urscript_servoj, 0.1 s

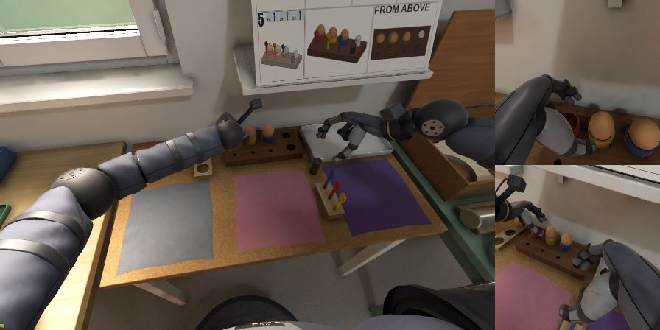R joints 0 83 -6 121 -96 40 -146, 470 -291 193, 2 48 -88, 99 8 7, 66, tips 15 6 124, 24 87 125, 6 87 125, -10 40 66, -21 39 60. L joints 65 6 -85 73 14 -65 120, 674 -83 94, 35 -45 -82, -87 -49 -10, 65, tips 15 -6 125, 23 -87 126, 6 -87 125, -10 -40 66, -22 -39 60. Torso joints 665. Base. Head -10 52. Camera 124 -13 609, 61 -11 -79, -17 -98 0
servoj([0.0005, 1.4420, -0.1055, 2.1176, -1.6708, 0.7011, -2.5502]) # right
rq_move(81) # right
set_thumb([0.015, 0.006, 0.124]) # right
set_index([0.024, 0.087, 0.125]) # right
set_middle([0.006, 0.087, 0.125]) # right
set_ring([-0.010, 0.040, 0.066]) # right
set_little([-0.021, 0.039, 0.060]) # right
servoj([1.1397, 0.1067, -1.4748, 1.2737, 0.2460, -1.1341, 2.1010]) # left
rq_move(81) # left
set_thumb([0.015, -0.006, 0.125]) # left
set_index([0.023, -0.087, 0.126]) # left
set_middle([0.006, -0.087, 0.125]) # left
set_ring([-0.010, -0.040, 0.066]) # left
set_little([-0.022, -0.039, 0.060]) # left
set_torso([0.665])
set_base([0.000, 0.000, 0.0000])
set_head([-0.1745, 0.9078])

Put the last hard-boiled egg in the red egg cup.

rq_move(82) # right
set_thumb([0.015, 0.007, 0.124]) # right
set_ring([-0.010, 0.040, 0.065]) # right
servoj([1.1239, 0.1488, -1.4577, 1.3315, 0.2217, -1.2057, 2.1386]) # left
set_ring([-0.010, -0.041, 0.066]) # left
set_little([-0.021, -0.039, 0.059]) # left
